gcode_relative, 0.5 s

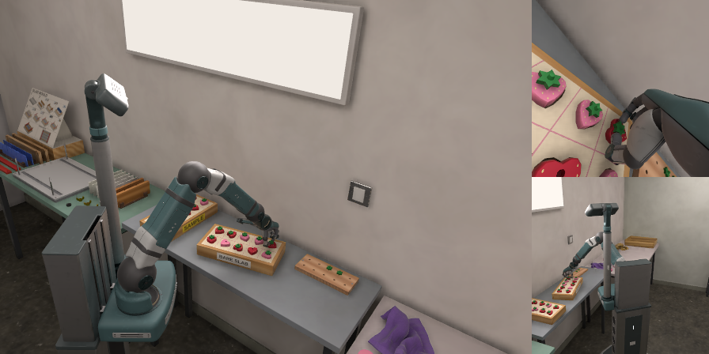R 506 400 61, 13 -9 -99, 60 80 0, 12, tips 17 28 107, 18 65 108, 6 45 63. Camera 366 -966 1081, 6 89 -46, 100 -4 6

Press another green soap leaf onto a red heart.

G91 G1 X20.6 Y-10.4 Z26.6 A-0.2 B-0.4 C-1.0 S12.7
M100 (thumb) 0.7 1.2 -1.2
M100 (index) -0.8 0.6 0.0
M100 (middle) 0.0 0.3 6.5
